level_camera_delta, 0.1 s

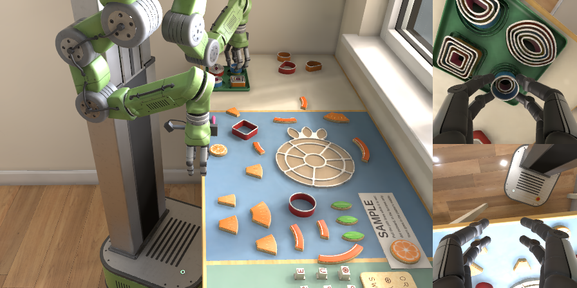R -38 756 924, 0 100 0, 5 0 100, 53, tips 18 -34 146, 18 35 146, -18 35 146, -18 -35 147. L 97 781 1610, 0 100 0, -53 0 85, 35, tips 18 25 146, 18 -25 146, -18 -25 146, -18 26 146. Base. Camera 825, 1 60 80, 100 -2 0

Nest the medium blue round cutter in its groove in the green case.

R500500500500500500501t500500500i500500500m500499500r500500500 L499508500500500500496t500498500i500502499m500503499r500498499 B500500500
